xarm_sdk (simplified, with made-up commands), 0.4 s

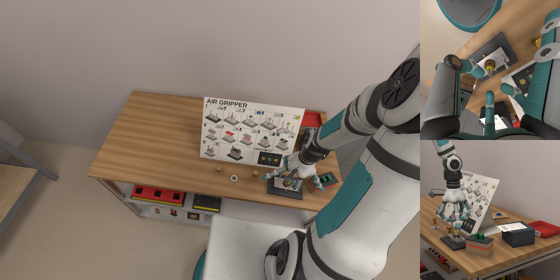R 408 -76 110, 0 0 -100, 100 -5 0, 41, tips 0 -29 133, 113 -36 129, 17 23 133, -17 23 133, -107 -35 135. Base. Camera 12 198 867, 56 9 -82, 16 -99 0
arm.set_servo_cartesian([407.9, -76.0, 109.7, -180.0, 0.2, 87.4])
arm.set_gripper_position(222)
arm.move_thumb(0.0, -28.8, 132.8)
arm.move_index(112.7, -36.5, 129.2)
arm.move_middle(16.7, 23.2, 132.8)
arm.move_ring(-16.9, 22.9, 132.6)
arm.move_little(-106.9, -34.8, 134.5)
base.move(0.0, 0.0, 0.0)

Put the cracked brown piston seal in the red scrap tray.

arm.set_servo_cartesian([408.7, -76.5, 50.3, -180.0, 0.2, 87.4])
arm.move_thumb(0.0, -28.4, 132.8)
arm.move_index(112.7, -36.5, 129.5)
arm.move_middle(16.9, 23.2, 132.7)
arm.move_ring(-16.4, 22.3, 132.5)
arm.move_little(-110.8, -36.3, 130.8)
base.move(0.0, 0.1, 0.0)
